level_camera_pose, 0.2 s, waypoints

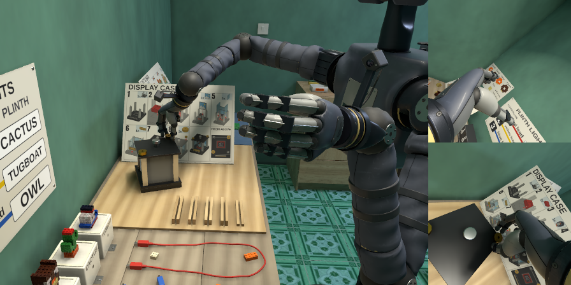R -144 455 1102, 0 100 -1, -65 0 76, 31, tips 15 24 125, 24 70 126, 6 70 125, -10 41 66, -22 39 60. L 48 127 419, -99 -14 9, 6 22 97, 96, tips 15 12 123, 21 -106 124, 4 -106 125, -13 -107 122, -28 -104 102. Base. Camera 608, 1 40 92, 100 -3 0
R464614525500600499435500576031t500500500i500500500m500500500r500500500l500500500 L512532355401486509506522597096t500500500i500500500m500500500r500500500l500500500 B500500500

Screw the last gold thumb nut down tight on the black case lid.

R464614525500600500435500576028t500505500i500495500m500495500r500501500
